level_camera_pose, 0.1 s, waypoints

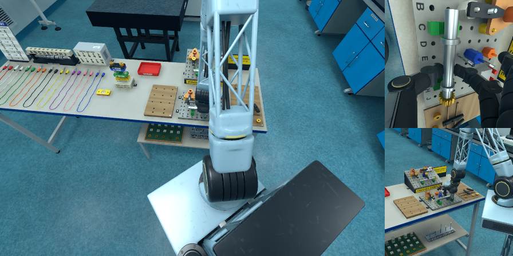R 71 808 644, 5 91 41, 10 -41 91, 13, tips 0 -20 175, 30 95 176, 0 17 178, -30 95 176. Camera 876, 0 85 53, 100 0 0
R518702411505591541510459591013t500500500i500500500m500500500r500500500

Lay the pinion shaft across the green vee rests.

R518702411504591541510459591000t500519492m500471485
